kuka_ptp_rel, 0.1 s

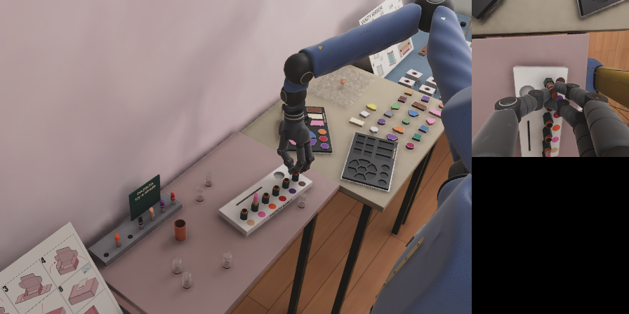R joints 120 55 -127 120 -72 20 -17, 595 -342 76, -19 9 -98, -96 20 20, 0, tips 0 -11 176, 15 15 178, -15 0 174. Torso joints 622. Camera 105 819 1211, 39 -64 -66, -83 -56 4

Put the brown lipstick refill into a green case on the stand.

SET_thumb({thumb_x 0.0, thumb_y -4.3, thumb_z 1.2})
SET_index({index_x 0.0, index_y 5.6, index_z 1.6})
SET_middle({middle_x 0.0, middle_y 2.6, middle_z 0.7})
